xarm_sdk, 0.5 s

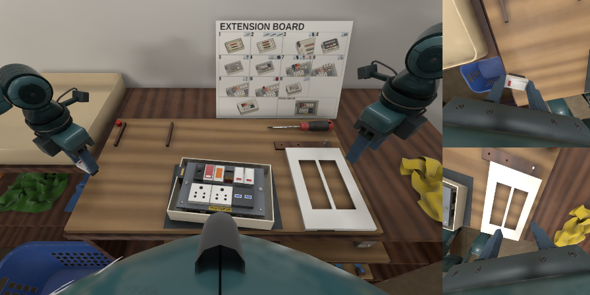R 401 -300 163, 0 -1 -100, 50 -87 1, 60. L 422 325 94, 0 -1 -100, -47 -88 1, 44. Base. Head 0 49. Camera 107 0 506, 66 0 -75, 0 -100 0
right.set_servo_cartesian([400.5, -300.1, 162.9, 179.7, 0.2, 29.7])
right.set_gripper_position(462)
left.set_servo_cartesian([422.0, 325.1, 93.5, 179.6, 0.1, -27.9])
left.set_gripper_position(338)
base.move(0.0, 0.0, 0.0)
head.move(-0.2, 48.8)

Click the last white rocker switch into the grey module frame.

right.set_servo_cartesian([400.8, -300.3, 162.7, 179.7, 0.2, 29.7])
left.set_servo_cartesian([417.7, 256.3, 135.3, 179.6, 0.4, -5.5])
left.set_gripper_position(262)
head.move(-0.3, 48.7)
